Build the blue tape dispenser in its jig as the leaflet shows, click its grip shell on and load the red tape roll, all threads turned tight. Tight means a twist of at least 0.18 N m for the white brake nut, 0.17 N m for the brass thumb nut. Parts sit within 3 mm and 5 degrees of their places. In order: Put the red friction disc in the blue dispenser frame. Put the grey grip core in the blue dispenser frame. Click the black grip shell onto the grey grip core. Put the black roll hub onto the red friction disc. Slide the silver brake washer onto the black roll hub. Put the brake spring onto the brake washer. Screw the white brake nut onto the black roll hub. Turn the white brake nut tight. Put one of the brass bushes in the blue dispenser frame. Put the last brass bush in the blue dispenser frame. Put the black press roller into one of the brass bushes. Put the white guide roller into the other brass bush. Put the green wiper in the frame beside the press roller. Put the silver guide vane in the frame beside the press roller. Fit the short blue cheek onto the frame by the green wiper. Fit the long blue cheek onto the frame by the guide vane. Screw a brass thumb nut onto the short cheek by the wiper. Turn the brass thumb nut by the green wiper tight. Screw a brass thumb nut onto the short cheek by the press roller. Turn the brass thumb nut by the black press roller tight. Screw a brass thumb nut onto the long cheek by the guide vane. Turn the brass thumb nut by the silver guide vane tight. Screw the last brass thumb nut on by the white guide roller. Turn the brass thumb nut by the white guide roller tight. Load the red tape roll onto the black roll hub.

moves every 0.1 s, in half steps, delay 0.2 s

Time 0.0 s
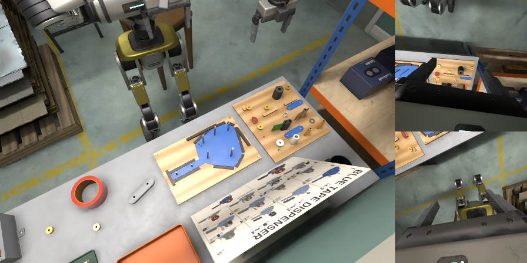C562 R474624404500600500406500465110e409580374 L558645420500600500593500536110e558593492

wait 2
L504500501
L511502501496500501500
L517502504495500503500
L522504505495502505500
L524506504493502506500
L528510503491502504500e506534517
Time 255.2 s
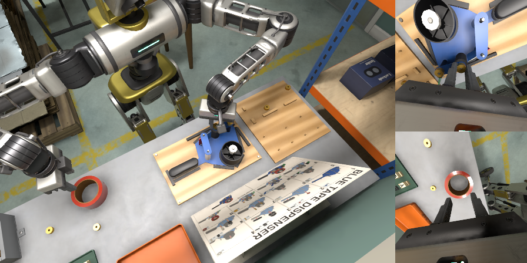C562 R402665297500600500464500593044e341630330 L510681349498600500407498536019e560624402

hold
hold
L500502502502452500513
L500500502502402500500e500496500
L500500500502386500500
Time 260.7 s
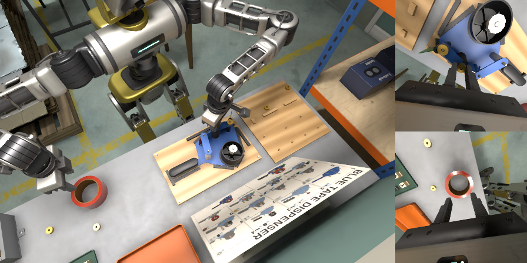C562 R402665297500600500464500593044e341629330 L510682349498600500433498425019e560624402

L502500500498616499500
L502500500498616499500
L500500500498606500500
L500500500500566500500
L500500500500524500500
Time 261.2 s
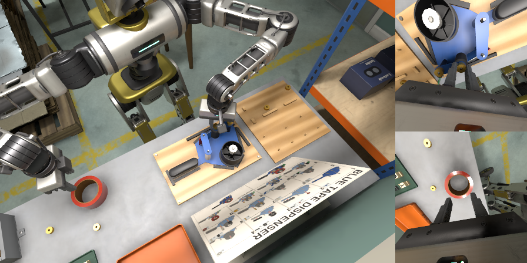C562 R402665297500600500464500593044e341630330 L511682349498600500403498526019e560624402

hold
hold
L500500500500450500513e500494500
L500500500502400500500
L500500500502386500500
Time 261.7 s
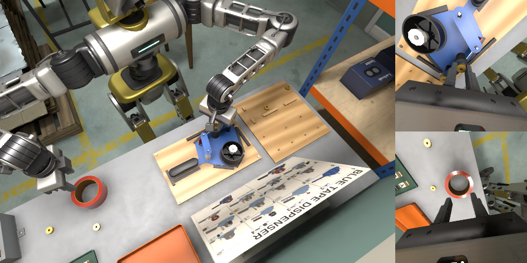C562 R402665297500600500464500593044e341629330 L511682349498600500413498549019e560624402

L500502500502386500500e500498502
L500500500502384500500
L500498500502384501500
L500498500502384500500e500492500
L500502500502384500500
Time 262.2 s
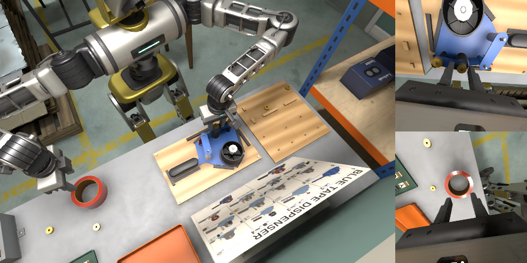C562 R402665297500600500464500593044e341630330 L511682349498600500417499445032e560624402

L500500498502386500500
L500500500502386500500
L500500500502384500500
L500500500502384500500e500494500
L500500500502384500500
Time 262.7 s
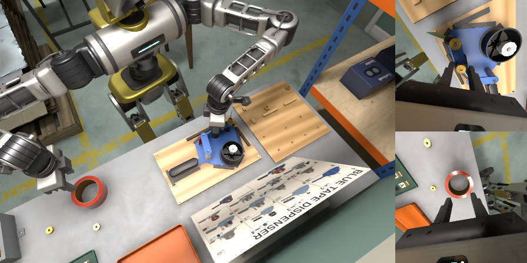C562 R402665297500600500464500593044e341630330 L511682349498600500512500401032e560624402

L500500500502386501500
L500500500502386501500
L500500500502384500500e500494500
L500500500502384500500
L500500500502384500500
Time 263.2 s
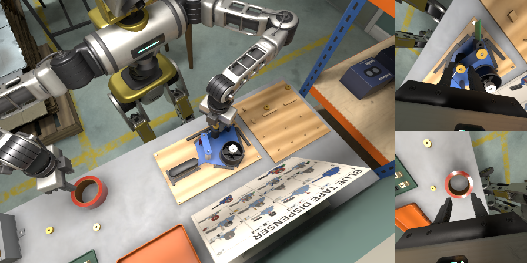C562 R402665297500600500464500593044e341630330 L511682349498600500594502466032e560623402

L500500500502384500500
L500500500502386501500e500492502
L500500500502386501500
L500500500502384500500
L500500500502384500500
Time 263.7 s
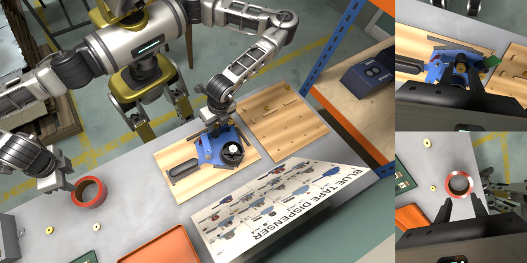C562 R402665297500600500464500593044e341630330 L511682349498600500572501569032e560622402

L500500500502386500500
L500500500502386500500e500494500
L498500500502392500500
L500500500500432500500
L500500500
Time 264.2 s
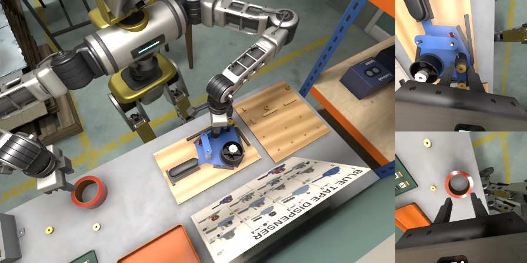C562 R402665297500600500464500593044e341630330 L511682349498600500472500596032e560621402

hold
hold
L500500500500550500483
L500500500500598500500
L500500500498614500500e500500500
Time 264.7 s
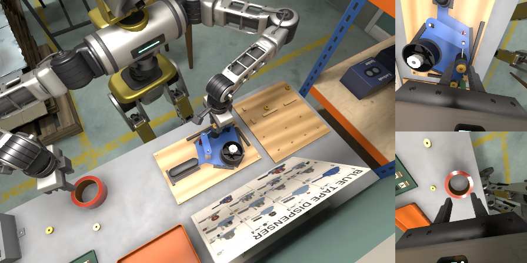C562 R402665297500600500464500593044e341630330 L511682349498600500458500591032e560622402

L500500500498616500500
L500500500498616500500
L500500502498614500495
L500500502498614500500e500496502
L500500502498616500500
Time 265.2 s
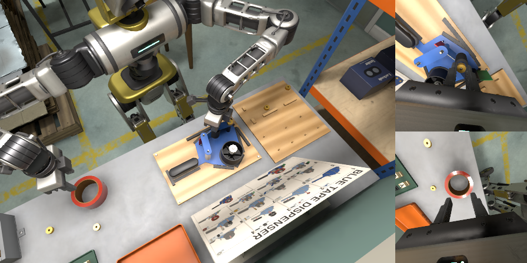C562 R402665297500600500464500593044e341630330 L511682349498600500561501579020e560623402

L500500502498616500500
L500500502498616500500
L500500502498616500500e500500500
L500500502498614500500
L500500502498614499500
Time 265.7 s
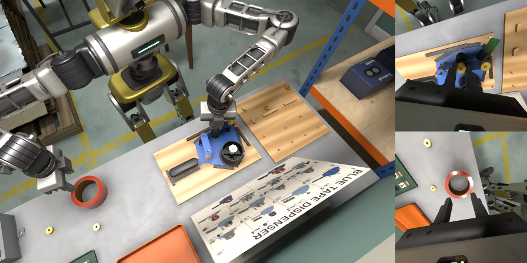C562 R402665297500600500464500593044e341630330 L510682349498600500598502481019e560623402

L502500501500616498500
L502500501500616498500e500494500
L502500501498614500500
L502500501498614500500
L502500501498616499500
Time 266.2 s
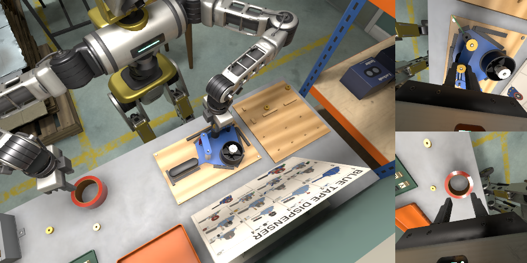C562 R402665297500600500464500593044e341630330 L510682349498600500527500404019e560623402

L502500501498616499500e500496500
L502500500498616499500
L502500500498616500500
L502500500498614500500
L502500500498614499500e500496500
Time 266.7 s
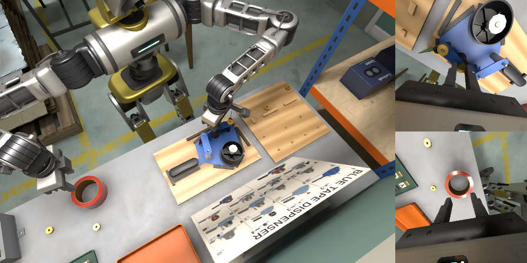C562 R402665297500600500464500593044e341630330 L510682349498600500426499433019e560624402

L502500500498616499500
L502500500498616500500
L500500500498608500500
L500500500498566500500
L500500500500522500500
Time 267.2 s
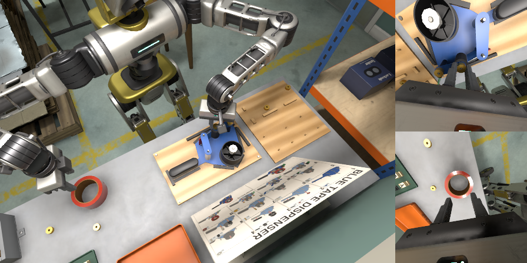C562 R402665297500600500464500593044e341630330 L510682349498600500403498525019e560624402

hold
hold
L500500500500452500513e500494500
L500500500502402500500
L500500500502386500500
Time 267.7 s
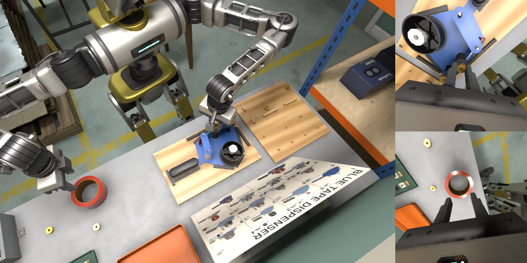C562 R402665297500600500464500593044e341629330 L511682349498600500412499548019e560624402

Re498500500 L500502500502384501500e500496500
L500500500502384500500
L500498500502384500500
L500500500502386500500
L500500500502386500500e500498500
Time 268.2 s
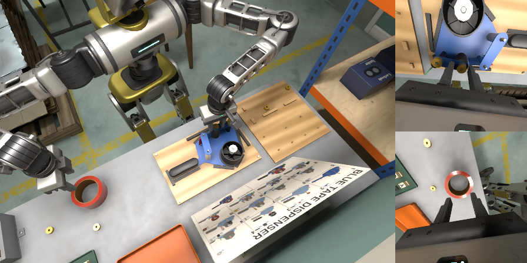C562 R402665297500600500464500593044e341629331 L511682349498600500411499454032e560624402

L500500500502384500500
L500500500502384500500
L500500500502386500500e500496500
L500500500502386500500
L500500500502384501500
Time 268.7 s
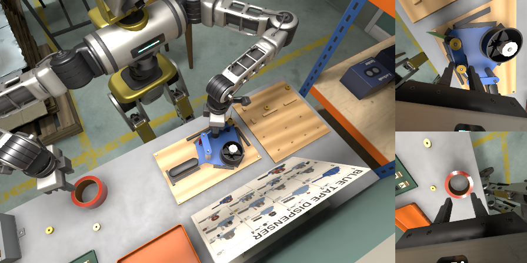C562 R402665297500600500464500593044e341629331 L511682349498600500512500401032e560623402

L500500500502384501500e500500500
Re500504500 L500500500502384500500
L500500500502386500500e497494497
L500500500502386500500
L500500500502384500500
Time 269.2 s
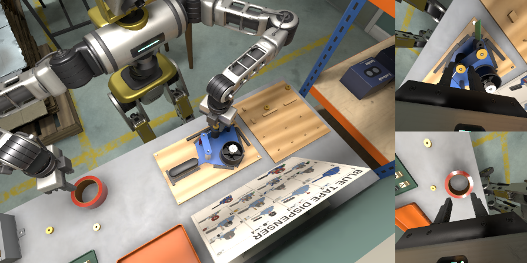C562 R402665297500600500464500593044e341629331 L511682349498600500594502466032e560623402

L500502500502384501500
L500500500502386501500e500492502
L500500500502386500500
L500498500502384500500
L500498500502384500500
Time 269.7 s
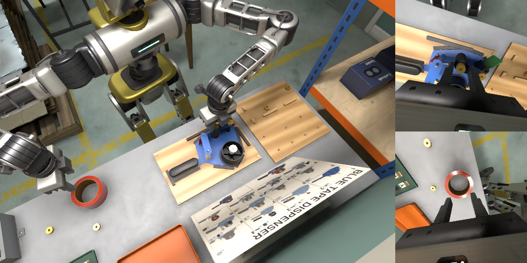C562 R402665297500600500464500593044e341630330 L511682349498600500573501569032e560622402

L500500500502384500500
L500500500502386500500e500494500
L500500500502394501500
L500500500500434500500
L500502500500476500500
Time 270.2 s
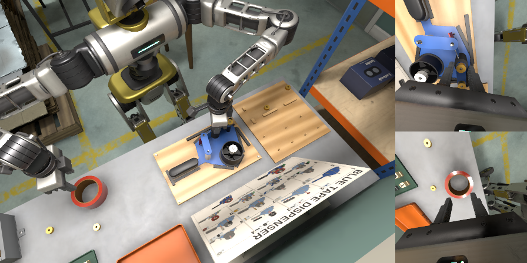C562 R402665297500600500464500593044e341630330 L511682349499600500482500598032e560622402

hold
hold
L500500500500550500483
L500500500498600500500
L500500500498614500500e500498500
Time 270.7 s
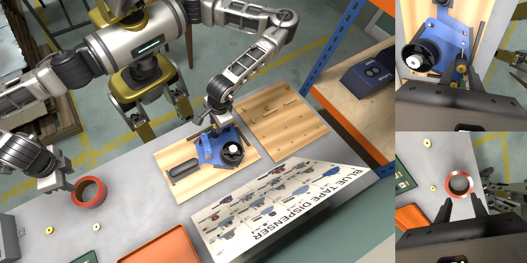C562 R402665297500600500464500593044e341630330 L511682349498600500458499591032e560622402

L500500500498616500500
L500500500498616500500
L500500502498614500494
L500500502498616500500e500500500
L500500502498616500500
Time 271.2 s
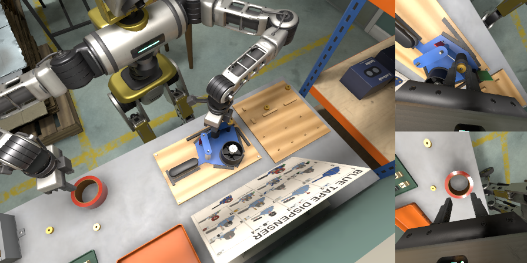C562 R402665297500600500464500593044e341630330 L511682349498600500561501579020e560623402

L500500502498614499500
L500500500498614499500
L500500500498616500500e500496500
Re501506498 L500500500498616500500
L500500500498616500500
